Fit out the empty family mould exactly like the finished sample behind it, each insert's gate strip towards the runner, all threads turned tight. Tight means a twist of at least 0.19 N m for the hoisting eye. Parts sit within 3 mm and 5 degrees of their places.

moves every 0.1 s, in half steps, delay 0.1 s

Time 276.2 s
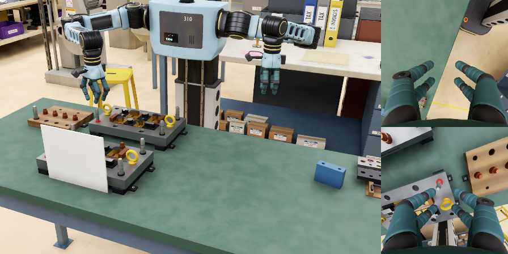C527 R408645602499600500425499566030t518477631i519524631m481522631r481478631e377595671 L569628582500600500507500600038t519527631i519473631m481473631r481528631e615594640

R357494537500542500500
R354498537500546500500r500499500
R357500537500548500500
R357500537500548500500
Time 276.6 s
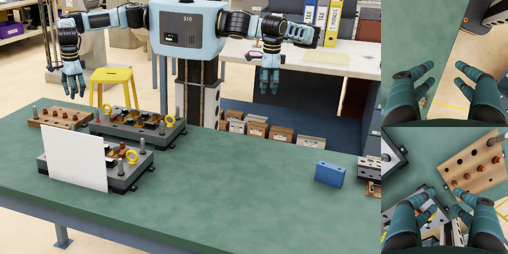C527 R385644608500600501442500582030t518477631i519524631m481523631r481477631e373593682 L569628582500600500507500600038t519527631i519473631m481473631r481528631e615594640

R357500537500548500500
R356500539500546500500
R360506538500544500500
R383532531500540503500
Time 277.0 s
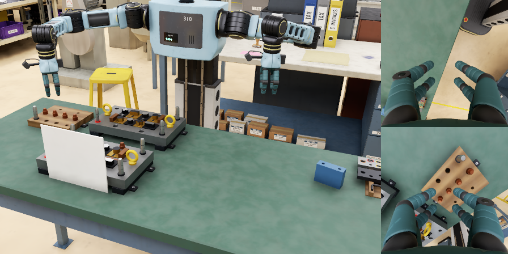C527 R362644613501600501466500594030t518477631i519524631m481523631r481477631e371593689 L569628582500600500507500600038t519527631i519473631m481473631r481528631e615594640

R414562524500534503500
R449574516500526503500
R475568508500516503500
R493544504
